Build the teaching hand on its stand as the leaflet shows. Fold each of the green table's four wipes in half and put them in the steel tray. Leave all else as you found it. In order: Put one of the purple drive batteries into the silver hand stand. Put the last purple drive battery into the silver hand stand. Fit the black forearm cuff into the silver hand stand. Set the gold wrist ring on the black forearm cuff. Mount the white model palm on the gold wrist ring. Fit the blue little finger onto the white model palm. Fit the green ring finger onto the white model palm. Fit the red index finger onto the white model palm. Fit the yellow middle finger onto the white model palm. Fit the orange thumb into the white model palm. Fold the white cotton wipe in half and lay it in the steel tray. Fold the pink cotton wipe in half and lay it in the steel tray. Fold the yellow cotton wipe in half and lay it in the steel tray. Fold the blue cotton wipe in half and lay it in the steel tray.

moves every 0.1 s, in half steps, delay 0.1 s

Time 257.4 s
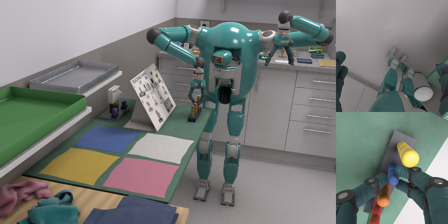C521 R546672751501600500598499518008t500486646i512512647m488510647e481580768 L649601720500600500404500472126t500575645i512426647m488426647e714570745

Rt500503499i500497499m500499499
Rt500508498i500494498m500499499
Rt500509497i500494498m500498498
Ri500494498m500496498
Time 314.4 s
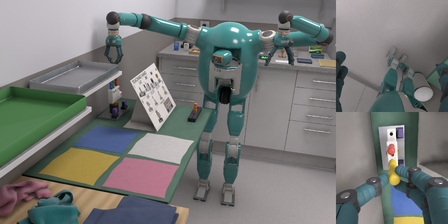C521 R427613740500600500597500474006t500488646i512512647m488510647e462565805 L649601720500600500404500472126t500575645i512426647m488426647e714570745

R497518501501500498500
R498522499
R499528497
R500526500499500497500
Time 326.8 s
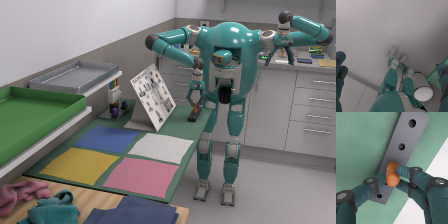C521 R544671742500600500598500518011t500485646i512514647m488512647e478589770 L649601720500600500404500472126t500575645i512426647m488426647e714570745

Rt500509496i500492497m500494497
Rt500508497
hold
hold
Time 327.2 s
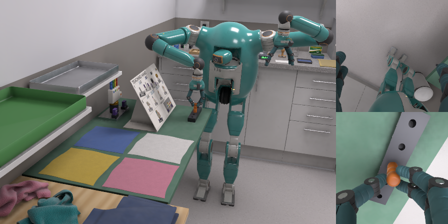C521 R544671742500600500598500518010t500485645i512514647m488512646e478589770 L649601720500600500404500472126t500575645i512426647m488426647e714570745

hold
hold
R500486500
R500470500
R500450500500502500500
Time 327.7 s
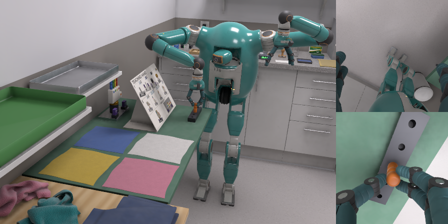C521 R544669742500600500598500518010t500485645i512514647m488512646e478587770 L649601720500600500404500472126t500575645i512426647m488426647e714570745

R498434499e494456506
R497420498e493446510
R493408496501502498500e493444514
R489404495
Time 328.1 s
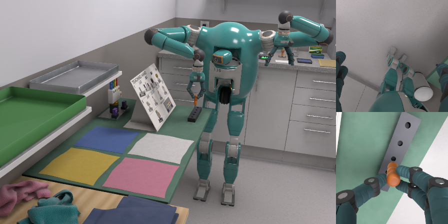C521 R543654741500600500599500517010t500485645i512514647m488512646e476576773 L649601720500600500404500472126t500575645i512426647m488426647e714570745

R485408497502502501500
R481412497m500495498
R476418496500502500500
R467422500
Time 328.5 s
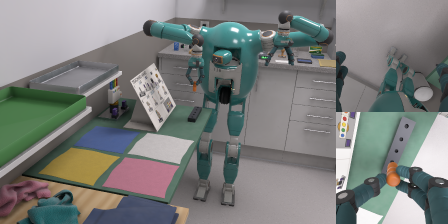C521 R539634741500600500599500516010t500485645i512514647m488512646e474567778 L649601720500600500404500472126t500575645i512426647m488426647e714570745

R456422502500504500500
R442424505502504501500
R431426507502504501500
R422432506
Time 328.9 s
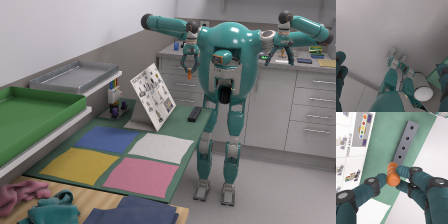C521 R529617741500600500599500513010t500485645i512514647m488512646e469560790 L649601720500600500404500472126t500575645i512426647m488426647e714570745

R419440507500502500500
R415450509500504500500
R415462509e484490557
R415474509502504501500e488492552
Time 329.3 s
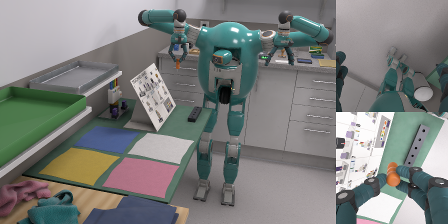C521 R511605743501600500599499511010t500485645i512514647m488512646e465558803 L649601720500600500404500472126t500575645i512426647m488426647e714570745

R415482509502504501500
R412486510499504502500
R410490510501506503500
R407490511502506501500
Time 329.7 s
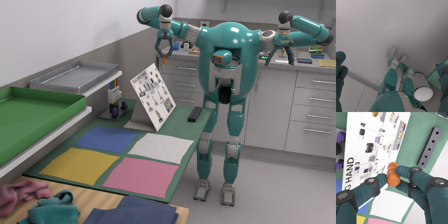C521 R492601745500600500600500508010t500485645i512514647m488512646e462558813 L649601720500600500404500472126t500575645i512426647m488426647e714570745

R406492512500504500500
R407494513499504502500
R407498513499506502500
R405504514
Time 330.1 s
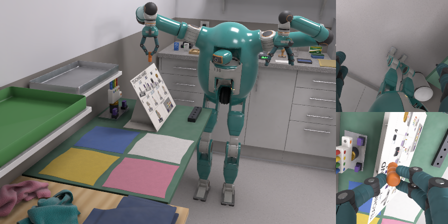C521 R471599747500600500600500504010t500485645i512514647m488512646e461559820 L649601720500600500404500472126t500575645i512426647m488426647e714570745

R404512516502502501500
R401522519502504501500
R404530518t500509496i500491497
R414538518499502502500i500492497
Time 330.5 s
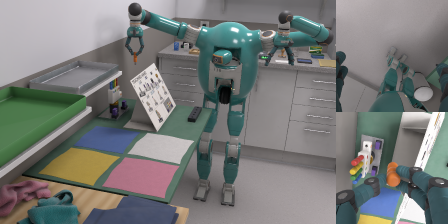C521 R450603751501600500600499501010t500485645i512514647m488512646e461561823 L649601720500600500404500472126t500575645i512426647m488426647e714570745

R428544515499502502500
R446550510t500508497
R461558505502502501500
R472572503
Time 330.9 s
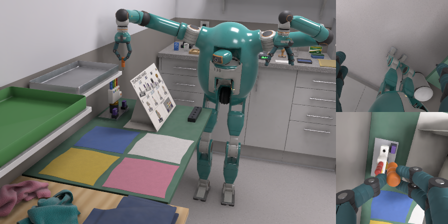C521 R435613754501600500600499500010t500485645i512514647m488512646e460563824 L649601720500600500404500472126t500575645i512426647m488426647e714570745

R477584502
R484584502t500509496i500491496e501508498
R490578501t500508497i500492497
R496560499t500509496i500491496m500494498
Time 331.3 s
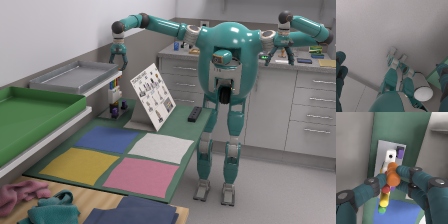C521 R431631754500600501600500499010t500485645i512514647m488512646e459566822 L649601720500600500404500472126t500575645i512426647m488426647e714570745

R497546501t500508497i500492497m500495498
R500524500
hold
hold
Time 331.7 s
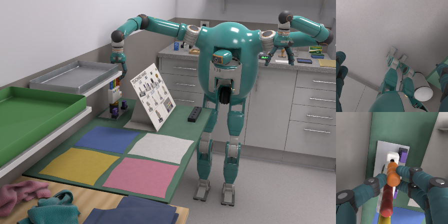C521 R431639754501600501600499499010t500485645i512514647m488512646e459567822 L649601720500600500404500472126t500575645i512426647m488426647e714570745

hold
R500500500
R498504499
R498508499499498502500
R498508499
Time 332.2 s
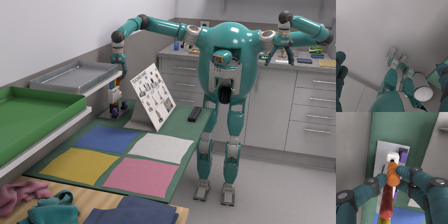C521 R430640754500600500600500500010t500485645i512514647m488512646e459567822 L649601720500600500404500472126t500575645i512426647m488426647e714570745

R498508499
R498508499
R498508499
R500506500
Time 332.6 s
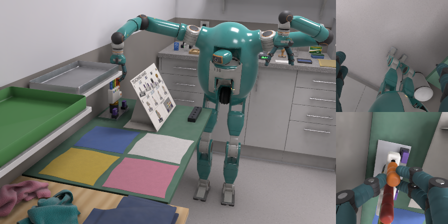C521 R430642754500600500600500500010t500485645i512514647m488512646e459568821 L649601720500600500404500472126t500575645i512426647m488426647e714570745

R500504500
R500504500
R500504500
R500504500
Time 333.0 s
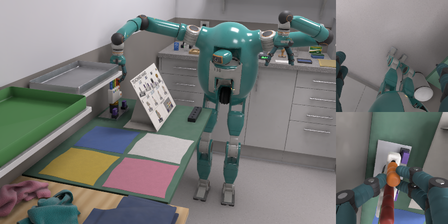C521 R430643754500600500600500500010t500485645i512514647m488512646e459568821 L649601720500600500404500472126t500575645i512426647m488426647e714570745

R500504500
R500504500
R500504500
R500504500
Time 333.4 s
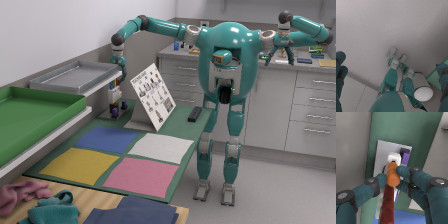C521 R430643754500600500600500500010t500485645i512514647m488512646e459568821 L649601720500600500404500472126t500575645i512426647m488426647e714570745

R500506500
R500506500
R500506500
R500506500
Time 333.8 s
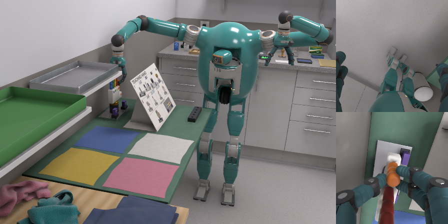C521 R430645754500600500600500500010t500485645i512514647m488512646e459569821 L649601720500600500404500472126t500575645i512426647m488426647e714570745

R500508500
R500508500
R500506500
R500506500
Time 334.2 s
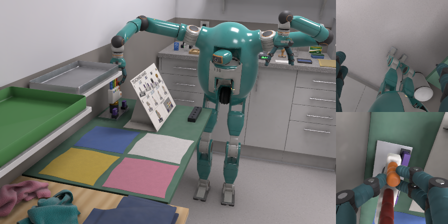C521 R430646754500600500600500500010t500485645i512514647m488512646e459569821 L649601720500600500404500472126t500575645i512426647m488426647e714570745

R500508500
R500508500
R500506500
R500506500
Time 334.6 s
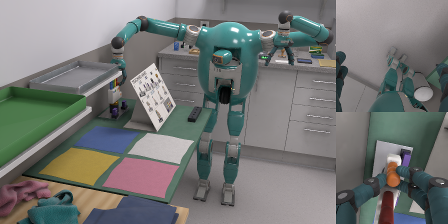C521 R430648754500600500600500500010t500485645i512514647m488512646e459570820 L649601720500600500404500472126t500575645i512426647m488426647e714570745

R500506500
R500506500
R500508500t500509496i500491497
R500500500t500510496i500490497m500494498
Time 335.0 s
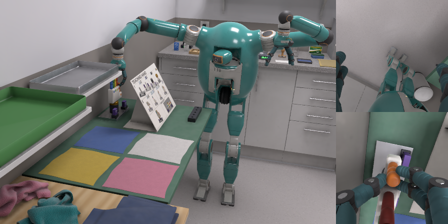C521 R430649754500600500600500500010t500486645i512514647m488512646e459570820 L650601720500600500404500472126t500575645i512426647m488426647e714570745

Rt500511496m500493498
Ri500490496
hold
hold
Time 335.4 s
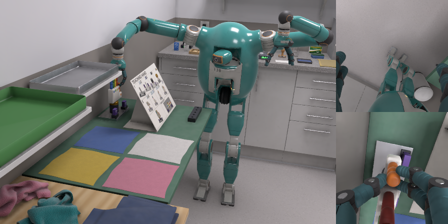C521 R430648754500600500600500500010t500486645i512513647m488511646e459570820 L649601720500600500404500472126t500575645i512426647m488426647e714570745

hold
R498502499t500512495i500489496m500492497
R498508499t500516493i500486495m500489496
R500512500t500517492i500485494m500489495
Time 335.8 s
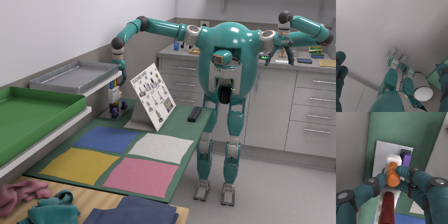C521 R430649754500600500600500500009t500486645i512513647m488511646e458570820 L650601720500600500404500472126t500575645i512426647m488426647e714570745

R501514498t500519491i500483493m500487494
R499516497t500521490i500481492m500485494
Rt500523488i500479491m500484493
R499518497
hold
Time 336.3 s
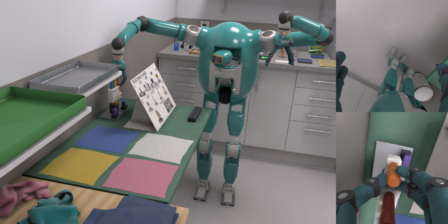C521 R430649754500600500600500500008t500487644i512513646m488510645e458570820 L650601720500600500404500472126t500575645i512426647m488426647e714570745

Ri500480491
R499518497
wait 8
R499520497
hold
R499518497
hold
hold
R499514497
R499510497
R499506497
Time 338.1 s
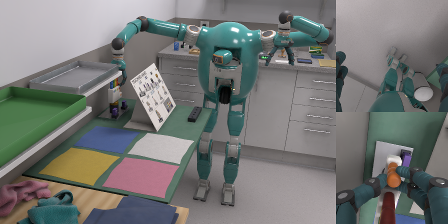C521 R430649754500600500600500500008t500487644i512513646m488510645e458570820 L650601720500600500404500472126t500575645i512426647m488426647e714570745

R499504497
R499502497
R499500497
R498498499
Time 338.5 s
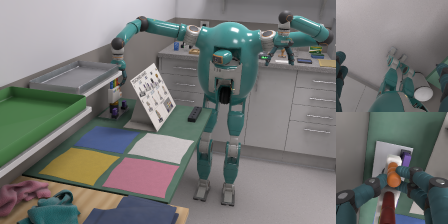C521 R430649754500600500600500500008t500487644i512513646m488510645e458570820 L650601720500600499404500472126t500575645i512426647m488426647e714570745

R500498500
R500498500t500520490i500482492m500486493
Rt500515493i500485494m500489495
hold
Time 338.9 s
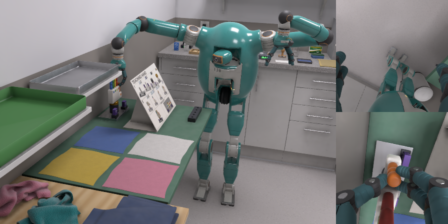C521 R430648754500600500600500500008t500487644i512514646m488511645e459570820 L649601720500600499404500472126t500575645i512426647m488426647e714570745

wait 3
R500502500
R500504500
hold
hold
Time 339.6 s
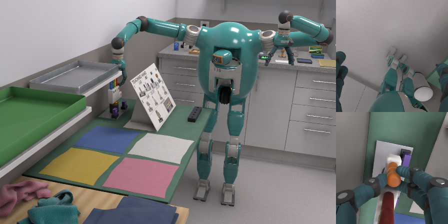C521 R430648754500600500600500500008t500487644i512514646m488511646e459570820 L649601720500600499404500472126t500575645i512426647m488426647e714570745

hold
R500500500
R500498500
hold
R500496500
hold
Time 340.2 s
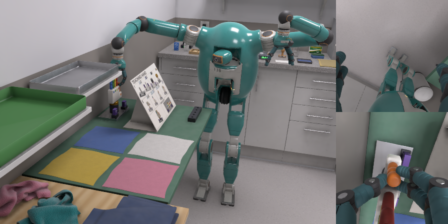C521 R430648754500600500600500500008t500487644i512514646m488511646e459570820 L649601720500600500404500472126t500575645i512426647m488426647e714570745

hold
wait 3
R500504500t500518491i500484493m500488494
Ri500483493m500487494
R500504500
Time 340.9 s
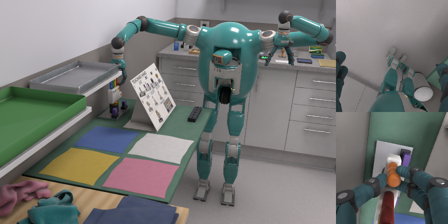C521 R430648754500600500600500500008t500487644i512514646m488510645e459570820 L649601720500600500404500472126t500575645i512426647m488426647e714570745

R500504500
R500504500
Rt500514494i500487495m500490496
Rt500505498i500495499m500497499
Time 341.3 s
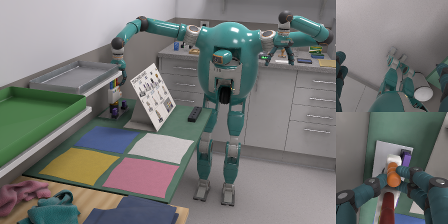C521 R430649754500600500600500500008t500487644i512514646m488510645e458570820 L649601720500600500404500472126t500575645i512426647m488426647e714570745

Rt500499500i500501500m500501500
Rt500498500i500502500m500502500
Rt500497500i500503500m500503500
Rt500497500i500504500m500504500
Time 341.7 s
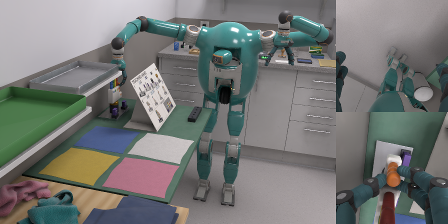C521 R430649754500600500600500500013t500484645i512516647m488512646e458570820 L649601720500600500404500472126t500575645i512426647m488426647e714570745

Rt500492500i500508499m500511500
Rt500494501i500506500m500509501
hold
Rt500498500
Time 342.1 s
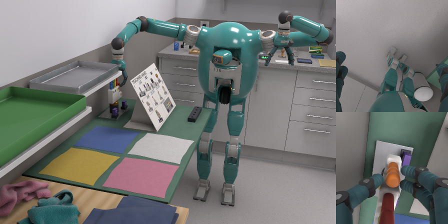C521 R430649754500600500600500500028t500477645i512522646m488521646e458570820 L649601720500600500404500472126t500575645i512426647m488426647e714570745

Rt500499500
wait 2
R501488503
R501474503
R504458505
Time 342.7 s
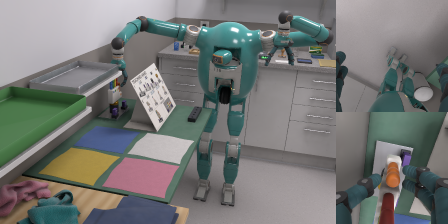C521 R430647754500600500600500500030t500476646i512523647m488522647e459569821 L649601719500600500404500472126t500575645i512426647m488426647e714570745

R507448507
R513436509501502498500
R521428509501506498500
R528426509500506500500
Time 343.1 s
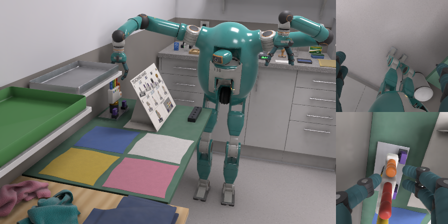C521 R432635756500600500600500499030t500476646i512523647m488522647e459565825 L649601720500600500404500472126t500575645i512426647m488426647e714570745

R535430509500506500500
R542436506500506500500
R545442501500508500500
R545452496501508498500
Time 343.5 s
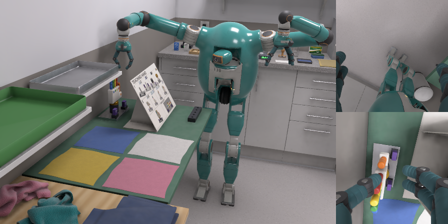C521 R440619757499600500600501494030t500476646i512523647m488522647e461562830 L649601720500600500404500472126t500575645i512426647m488426647e714570745

R546462492499506497500
R537474491
R527482491500504500500
R515492495
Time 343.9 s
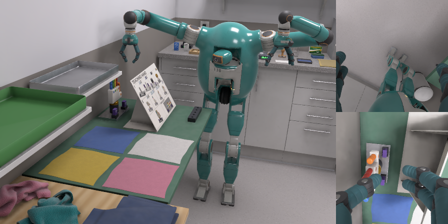C521 R449612756500600500600500490030t500476646i512523647m488522647e461561829 L649601720500600500404500472126t500575645i512426647m488426647e714570745

hold
hold
hold
R516500498500494500500t500492500i500508500m500509500 L489506502500496500500t500492500i500509500m500509500e497492498
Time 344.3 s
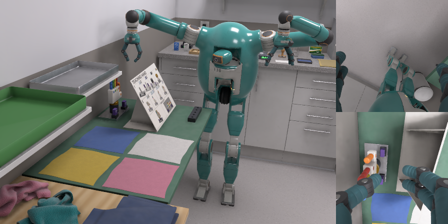C521 R450611755500600500599500489030t500476646i512523647m488522647e461561829 L649601720500600500404500472126t500575645i512426647m488426647e714570745

R534500496500488500500t500487500i500513500m500513500 L478514505500492500500t500488500i500512500m500512500e491492492
R554500495500484500500t500489500i500511500 L465522506500488500500t500489500i500511500m500511500e483502479
R569500493500478500500 L452530507500484500500t500491500i500511500m500511500e473510468
R583502490501472498500 L442538512500482500500t500493500i500511500m500511500e464518457
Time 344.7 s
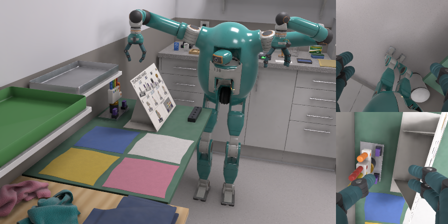C521 R459611755500600500600500499052t500465646i512534647m488534647e461561829 L644604721500600500406500465107t500563646i512439647m488439647e710570741

R591500488501470498500 L435540512500478500500t500494500i500511500m500511500
R588502490501468498500 L432544513500476500500t500494500i500511500m500511500
R583498490500468500500 L432542513499478502500t500494500i500511500m500511500
R576500493500468500500e503492473 L432544513499478502500t500493500i500511500m500511500
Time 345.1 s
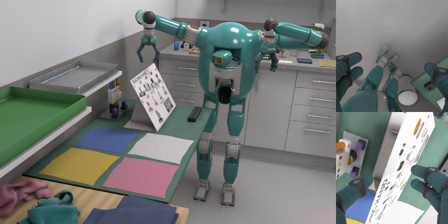C521 R478611753500600500597500522055t500464646i512535647m488535647e461561824 L629614723501600500413500450086t500555646i512452647m488452647e699575730

R571502494501468498500 L432544513500476500500t500492500i500510500m500510500
R562502493501468498500 L432542513500476500500t500491500i500505500m500505500
R555510493501468498500 L430544512501476503500t500491500i500504500m500504500
R552516494498468499500 L430542512501478503500t500491500
